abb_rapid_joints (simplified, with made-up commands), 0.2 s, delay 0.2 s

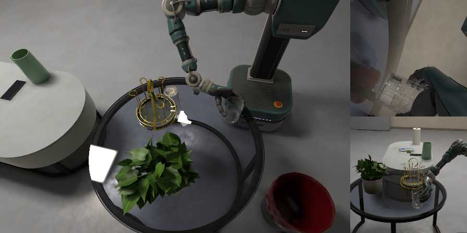R joints 74 80 -114 110 1 41 -27, 425 -171 63, 75 58 -32, -61 79 0, 67, tips 16 4 124, 21 86 125, 4 86 125, -13 87 122, -28 90 109. Torso joints 313. Camera 971 -235 808, -51 -20 -83, -26 96 -7
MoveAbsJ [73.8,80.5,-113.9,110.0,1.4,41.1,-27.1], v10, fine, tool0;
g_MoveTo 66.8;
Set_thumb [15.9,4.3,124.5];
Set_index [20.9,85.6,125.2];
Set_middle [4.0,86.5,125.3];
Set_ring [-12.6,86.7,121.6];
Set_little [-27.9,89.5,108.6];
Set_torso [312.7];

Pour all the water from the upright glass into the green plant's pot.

MoveAbsJ [77.4,83.7,-112.5,113.5,-3.0,40.6,-19.8], v150, fine, tool0;
g_MoveTo 51.8;
Set_thumb [18.1,48.5,115.4];
Set_index [20.0,61.6,122.2];
Set_middle [4.1,74.1,123.3];
Set_ring [-12.5,80.3,121.6];
Set_little [-27.7,86.6,109.4];
